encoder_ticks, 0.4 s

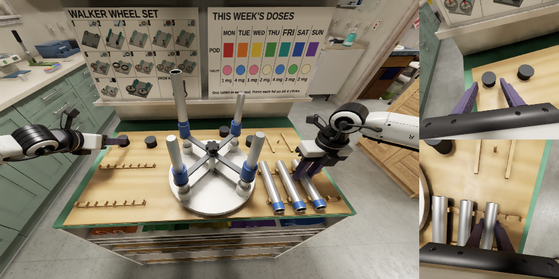R joints 92 67 -103 106 -92 79 39, 428 -351 24, 0 0 -100, -1 -100 0, 31. L joints 88 71 -105 101 -123 33 40, 608 366 66, 71 -12 -70, -17 -99 0, 64. Torso joints 380. Base. Head -3 44. Camera 152 -4 493, 72 -3 -69, -5 -100 0
3091,2815,872,3253,997,2942,2493,31,3044,2854,854,3200,644,2422,2509,64,380,0,0,2048,2016,2547

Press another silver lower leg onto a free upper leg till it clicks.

3108,2826,887,3262,1010,2962,2489,0,3044,2855,854,3201,644,2422,2509,64,380,0,0,2048,2015,2546
